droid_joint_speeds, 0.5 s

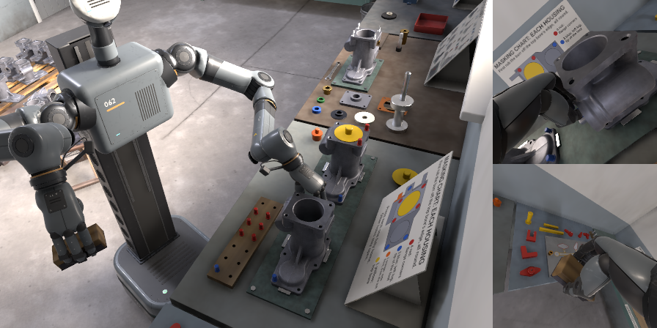R joints 30 105 -9 126 82 -80 62, 520 -360 379, 0 -1 -100, 94 -34 0, 42, tips 16 15 124, 26 73 124, 6 73 124, -15 73 121. L joints 35 53 -45 105 24 -68 69, 649 214 105, 11 -4 -99, -97 -20 -10, 7, tips 17 -35 123, 25 -59 124, 6 -58 124, -14 -42 57. Torso joints 651. Base. Camera 1148 -450 1040, -56 48 -67, 70 71 -7

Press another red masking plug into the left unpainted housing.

[0.01, -0.02, -0.01, 0.00, -0.01, -0.01, 0.00, 0.72, 0.000, 0.000, 0.000, 0.000, 0.000, 0.000, 0.000, 0.000, 0.000, 0.000, 0.000, 0.000, -0.26, 0.22, 0.06, 0.63, -0.12, -0.37, 0.28, 0.79, 0.000, 0.008, 0.000, 0.002, -0.008, 0.000, 0.000, -0.009, 0.000, 0.000, 0.004, 0.019, 0.000, 0.000, 0.000, 0.000]
